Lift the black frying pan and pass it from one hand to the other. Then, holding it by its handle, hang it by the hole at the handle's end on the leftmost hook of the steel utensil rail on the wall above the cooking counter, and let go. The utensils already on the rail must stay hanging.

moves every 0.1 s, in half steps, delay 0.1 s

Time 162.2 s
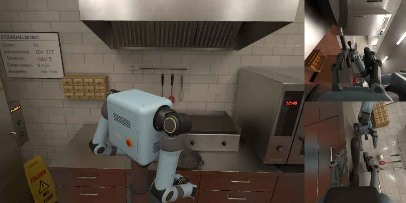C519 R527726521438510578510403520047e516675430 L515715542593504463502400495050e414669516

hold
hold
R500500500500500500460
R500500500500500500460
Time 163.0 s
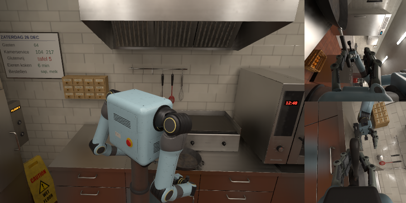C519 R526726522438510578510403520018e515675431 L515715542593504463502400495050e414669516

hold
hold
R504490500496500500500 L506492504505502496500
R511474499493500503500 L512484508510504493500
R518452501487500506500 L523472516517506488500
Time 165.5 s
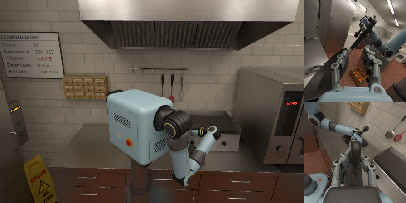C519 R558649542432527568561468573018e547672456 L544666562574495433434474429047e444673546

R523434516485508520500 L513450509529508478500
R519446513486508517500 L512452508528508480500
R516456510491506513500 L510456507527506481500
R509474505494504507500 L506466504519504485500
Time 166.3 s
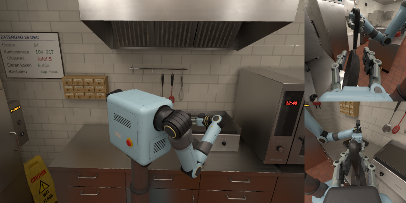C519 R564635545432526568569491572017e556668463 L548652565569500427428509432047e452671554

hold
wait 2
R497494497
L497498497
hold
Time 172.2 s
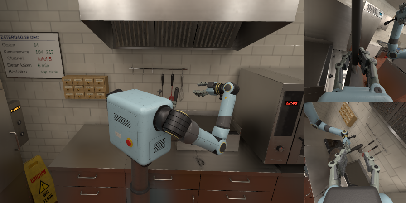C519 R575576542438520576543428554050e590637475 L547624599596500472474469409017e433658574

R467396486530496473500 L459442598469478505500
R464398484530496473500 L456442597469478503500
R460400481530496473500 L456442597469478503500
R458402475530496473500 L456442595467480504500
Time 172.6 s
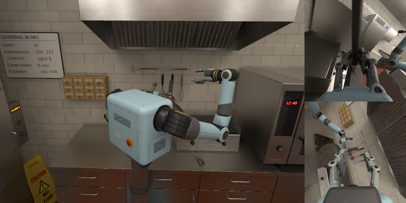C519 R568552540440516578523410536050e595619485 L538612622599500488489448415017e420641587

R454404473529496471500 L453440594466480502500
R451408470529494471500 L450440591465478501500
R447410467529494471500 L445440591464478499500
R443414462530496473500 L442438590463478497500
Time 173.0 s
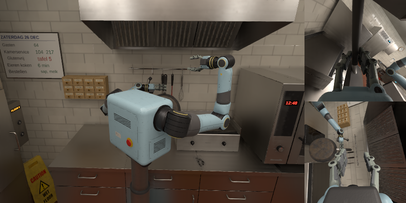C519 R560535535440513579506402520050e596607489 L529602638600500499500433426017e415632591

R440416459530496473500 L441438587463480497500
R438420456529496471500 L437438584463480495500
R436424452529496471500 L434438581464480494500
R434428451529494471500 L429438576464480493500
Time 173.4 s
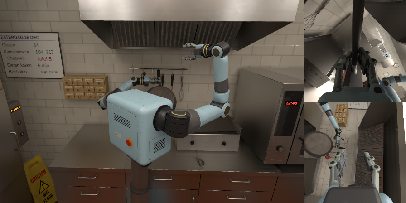C519 R548518528440509579485401500050e595591492 L517590656599500513507418443017e410620595

R428434449529494471500 L425438572464480493500
R427438446529496471500 L422438571463480491500
R426442444529496471500 L418440566465480490500
R423446443527496472500 L416440561464480488500
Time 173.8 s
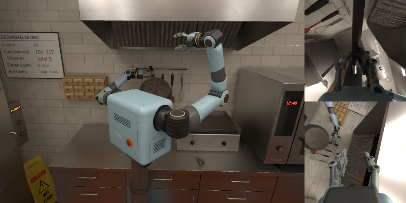C519 R534504518439506579466408480050e592574493 L502579671597500526510408463017e406611596

R421452439527494472500 L413440555466482487500
R418458436528494470500 L415442550468482488500
R418462436528496470500 L418446542473484488500
R418468436526496470500 L422452536474484488500
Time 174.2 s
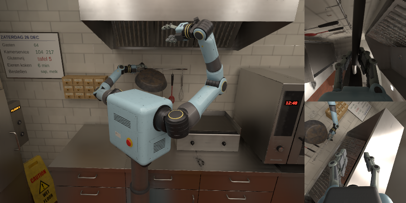C519 R519494506438504578449423463050e586558492 L485568683593500537507402482018e404603596

R418474436527496472500 L434460528477488488500
R421478437525494473500 L450468521482490490500
R434484447522496477500 L472480511486494493500
R456490461517496484500 L489488505
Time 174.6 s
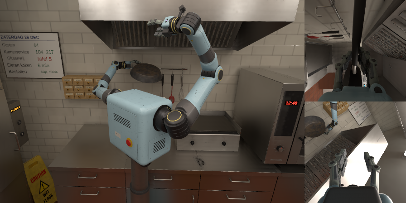C519 R502489494436502577436443449050e578543489 L471560689590500545503400494018e403599597

R476496476509498491500 L499494498
R491498489
L501496497490500493500
L498496496488500492500
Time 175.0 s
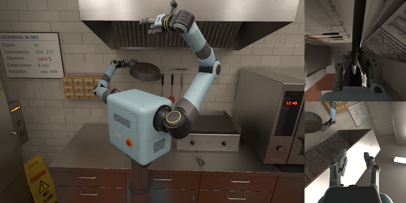C519 R495488489436502577432452444050e575538488 L470559690589500546503400495018e403599597

R500500496 L498496496
hold
L500496496491500495500
hold
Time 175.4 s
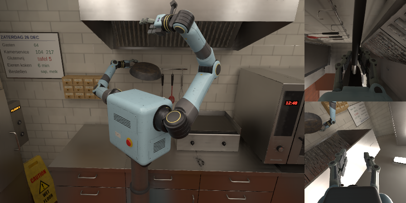C519 R495488489435502576432452444050e575538488 L470559690589500546502400497018e403599597

hold
hold
hold
R501500493 L500496496490500493500
hold
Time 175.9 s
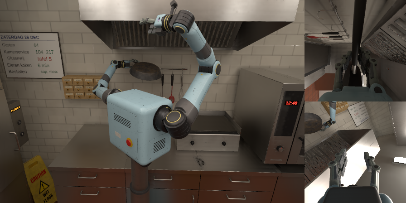C519 R495488489435502576432452444050e575538488 L470559690589500546502400497018e403599596

R500500496502500499500
L499494494
hold
R500500496 L498496496
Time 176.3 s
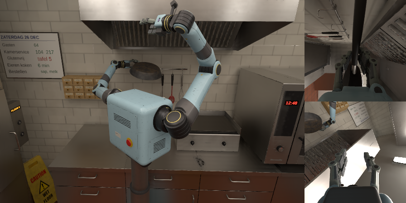C519 R495488489435501576432453444050e575538488 L470559690589500546501400498018e402598596

R500508496e501508497 L498504496e505512502
R500524496e500524500 L498520496e505526502
R500540496e500540500 L501538497e503542501
R501552497e503548501 L501550497e495544498
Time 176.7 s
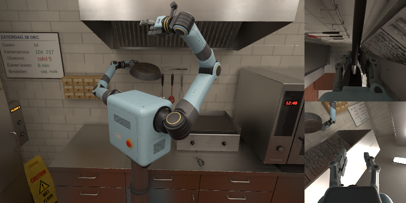C519 R495490489435501576432453444050e575540487 L470561690589500546501400498018e402601596

R501558497e502554504 L500556496e489542494
R500554496e502550504 L498550496e491542495
R497548495e501546502 L497544495e497542499
R498542496e499542498 L497538495e503546503
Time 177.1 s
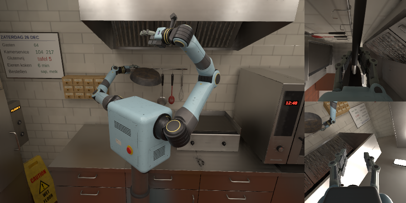C519 R495502489435501576432453444050e575553488 L470574690589500546501400498018e401612595

R500530496e497536495 L500528496e512550508
R501514497
L501498497
hold
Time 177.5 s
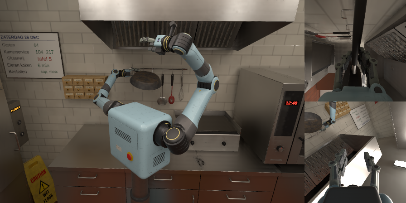C519 R495508489435502576432453444050e575558487 L470579690589500546501400498018e402619596

hold
hold
L496500502489500496500
L494502505486500493500
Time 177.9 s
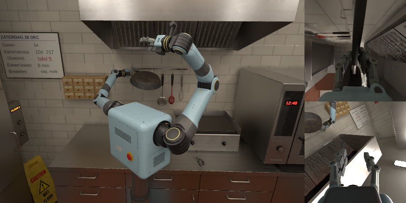C519 R495508489435501576432453444050e575558487 L470579690589500546501400498018e402618596

R500500496 L492508510484500490500
L491514515482500489500
L491518515482500490500
L494518511
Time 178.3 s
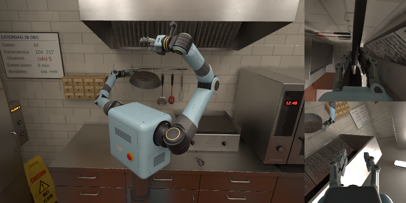C519 R495508489435501576432453444050e575558487 L469582692589500546498400504018e405620597

L496520506489498494500
L498520501
L497518499
L499516498
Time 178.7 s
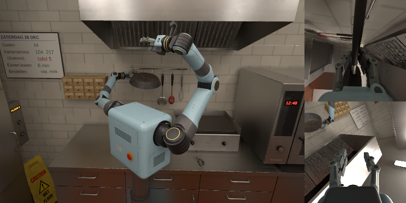C519 R495508489435501576432453444050e575558487 L468586695589500546496400507018e404621597

L499510498
L499506498
hold
hold
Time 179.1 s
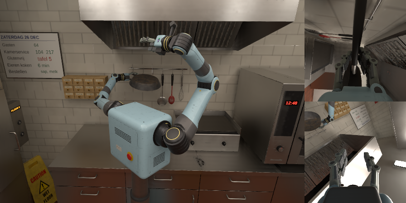C519 R495508489435501576432453444050e575558487 L468590695589500546497400507018e403621596

hold
L501500497494500496500
L502504495497500499500
L500512496503500501500
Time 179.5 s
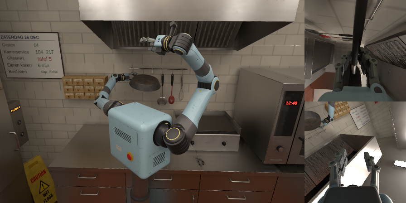C519 R495508489435501576432453444050e575558487 L468590695589500546497400506018e403621596

L501518497508500503500
L499522498511502506500
L498524501511500506500
L496524502514500507500
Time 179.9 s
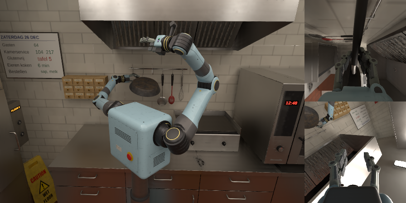C519 R495508489435501576432453444050e575558487 L468594695589500546502400496019e401621595

L495526504514500507500
L494526507515500509500
L495524509516500506500
L496524511516498506500
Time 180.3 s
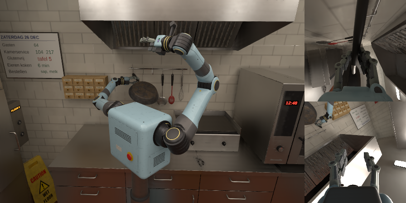C519 R495508489435501576432453444050e575558487 L467601697589500546512403477019e402624595

L494522511517498508500
L493522514515498509500
L491522515515498509500
L492520517516498506500
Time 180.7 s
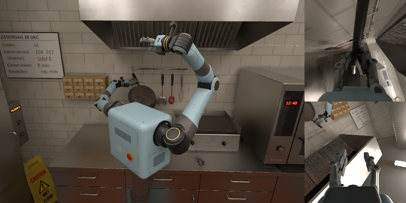C519 R495508489435501576432453444050e575558487 L466606699589501546520409463019e404626596

L491520519517498508500
L490518522517496508500
L488516523517496508500
L487514524518496505500
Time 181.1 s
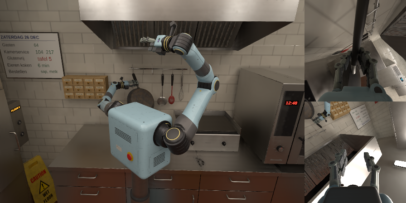C519 R496508488435501576432453444050e575558487 L465611703589501546528419449019e410629599

L485514525516496506500
L485512529517494508500
L485510529517492508500
L485508529516492506500
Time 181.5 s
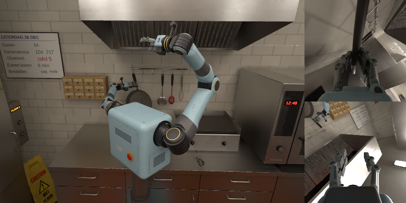C519 R496508488435501576432453444050e575558487 L463615707588501547535432436019e416629601

L484506527513492505500
L484504527511492504500
L484502527509490505500
L485500525505490502500
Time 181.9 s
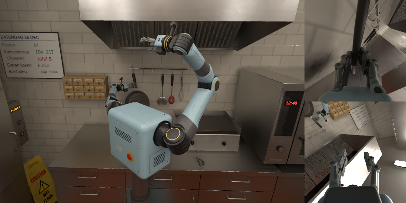C519 R496508488435501576432453444050e575558487 L462618711587501549542446427020e422626604

L488498521502492499500
L490496516497494497500
L492494510
hold
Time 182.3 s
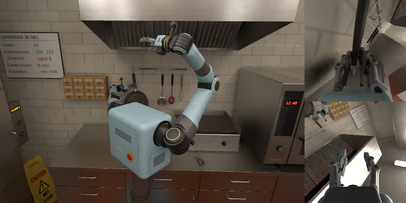C519 R496508488435501576432453444050e575558487 L461620713586500551545454424020e426622606

hold
L498498501491500495500
hold
L498498501
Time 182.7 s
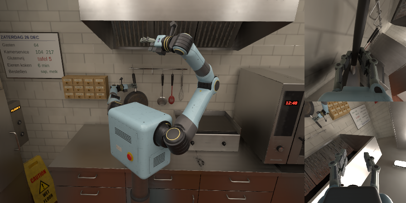C519 R496508488435501576432453444050e575558487 L461620713587500550544453424020e426622606

hold
L500496500491500495500
hold
hold
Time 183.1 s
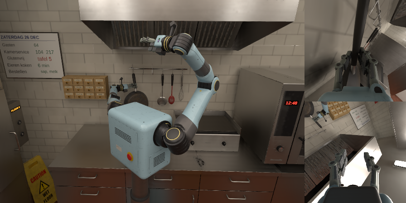C519 R496508488435501576432453444050e575558487 L461619713587500550544453424019e425622606

L496498502
hold
L494498505492496497500
L490496511494492496510
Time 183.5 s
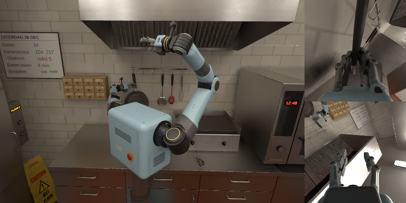C519 R496508488435501576432453444050e575558487 L461619712587500549543452424019e425622606

L489498514503490503500
L489498514503492501511
L492496510497494499500
L493496508493494494522
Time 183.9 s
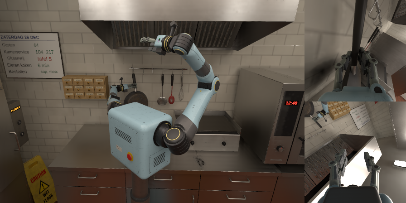C519 R496508488435501576432453444049e575558487 L461620714586500552547458422019e425623606

L493496508494494496500
L497498503495496498526
L502498499497498499500
R503500492500500500500 L504500498500498500512
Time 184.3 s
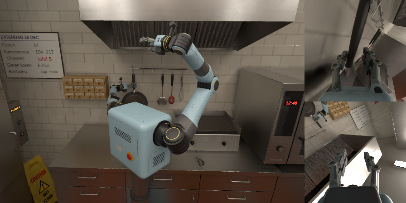C519 R495508489435502576432453444050e575558488 L459619716584500554549456425051e424623605

L502502499501498502500
L499504503502496504518
R498498501 L497504503503496503500
L495502504505496502519
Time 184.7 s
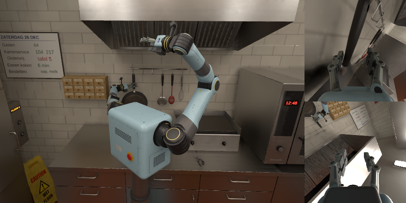C519 R496508488435502576432453444049e575558487 L459619716583500556550457425070e424624605

L497500503504496505500
L499500503504496505515
L494500501503498503500
L488502499503498503505
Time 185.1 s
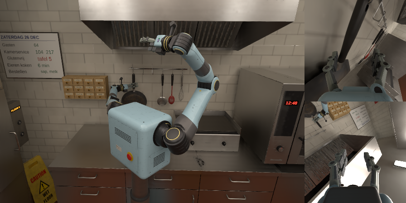C519 R495508488435502576432453444050e575558487 L459620717581500558554461425095e423625605

L479500488
L473500475503500501500
L481494458502506499500
L504492446500512500500
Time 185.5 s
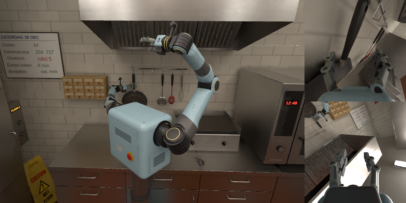C519 R496508489435502576432453444050e575558487 L455620715581500559555463425100e417628602

L536490435500520500500
L563488427500526500500
L577484423500530500500
L578484425500530500500
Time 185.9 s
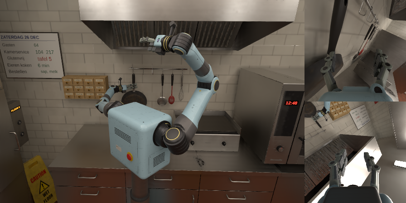C519 R495508488435502576432453444050e575558487 L460618703587500550547463420100e405629596

L563486436500526500500
L545490453500518500500
L525492473500512500500
hold
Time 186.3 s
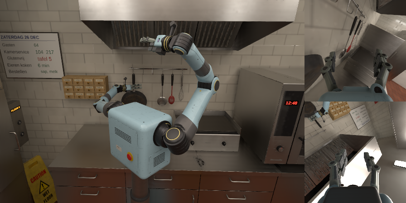C519 R495508488435502576432453444050e575558487 L473616691594500535533463413100e402628594

hold
L499498498
hold
hold
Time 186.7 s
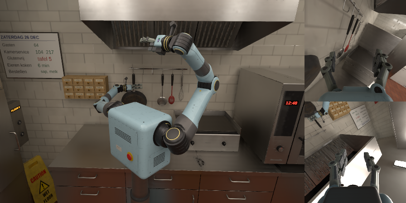C519 R495508488435502576432453444050e575558487 L474615690595500533530463412100e402629594

hold
hold
hold
hold
